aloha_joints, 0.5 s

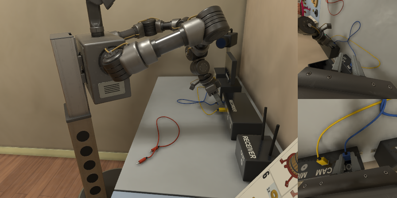R joints 115 25 -133 119 -67 -20 -150, 550 -294 900, 43 -26 -87, 53 85 0, 20. L joints 100 12 -95 65 -60 45 138, 590 -23 1023, -25 -66 -71, 24 66 -71, 27. Torso joints 677. Base. Camera -130 -1094 1391, 32 85 -41, 92 -38 -7
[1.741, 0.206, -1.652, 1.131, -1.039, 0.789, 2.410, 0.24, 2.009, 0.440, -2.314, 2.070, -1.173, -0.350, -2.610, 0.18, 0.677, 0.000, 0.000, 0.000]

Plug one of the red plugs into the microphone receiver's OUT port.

[1.739, 0.211, -1.647, 1.141, -1.039, 0.783, 2.415, 0.24, 2.014, 0.442, -2.310, 2.074, -1.173, -0.339, -2.610, 0.32, 0.677, 0.000, 0.000, 0.000]
